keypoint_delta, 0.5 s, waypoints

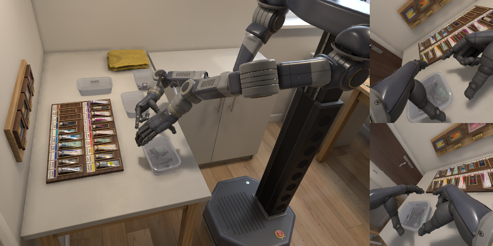R -74 717 875, 36 42 -83, -92 0 -40, 70, tips 15 -12 123, 15 104 124, 6 43 74, -10 40 66, -21 39 59. L -43 726 807, -4 100 8, 92 0 40, 96, tips 15 25 115, 21 -121 115, 4 -121 116, -12 -122 112, -28 -115 94. Base. Camera 804, 6 63 78, 100 -9 0

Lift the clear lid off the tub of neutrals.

R500500500496500498504500502t500500500i500502500m500500500r500500500l500500499 L502539498t500501500i500500500m500500500r500500500l499498497 B500500500
